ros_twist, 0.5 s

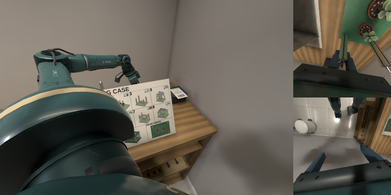R 329 -126 383, 0 0 -100, 0 100 0, 110. L 405 585 132, 33 -11 -94, 31 95 0, 20. Base. Head 53 38. Camera 81 68 540, 47 62 -62, 80 -61 0

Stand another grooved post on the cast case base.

right_twist: {linear: {x: 0.000, y: 0.000, z: 0.000}, angular: {x: 0.00, y: 0.00, z: 0.00}}
right_gripper: {position: 0.110}
left_twist: {linear: {x: 0.001, y: 0.000, z: -0.015}, angular: {x: 0.00, y: 0.00, z: 0.00}}
left_gripper: {position: 0.000}
cmd_vel: {linear: {x: 0.000, y: 0.000}, angular: {z: 0.000}}
head: {pan: 0.00, tilt: 0.00}
